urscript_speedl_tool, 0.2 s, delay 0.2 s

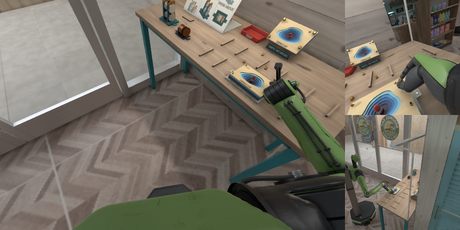R 450 476 459, 4 66 75, 100 0 -6, 3, tips 17 34 124, 16 60 125, 7 44 66, -10 42 59. Base. Head -8 58. Camera 540, 0 85 53, 100 0 0

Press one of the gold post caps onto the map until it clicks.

speedl(in_tool([0.012, 0.017, 0.009, 0.00, 0.00, 0.00]), a=5)
rq_move(255)
set_thumb([0.000, 0.000, 0.000])
set_index([0.000, 0.000, 0.000])
set_middle([0.000, 0.000, 0.000])
set_ring([0.000, 0.000, 0.000])
set_base([0.000, 0.000, 0.00])
set_head([0.00, 0.00])
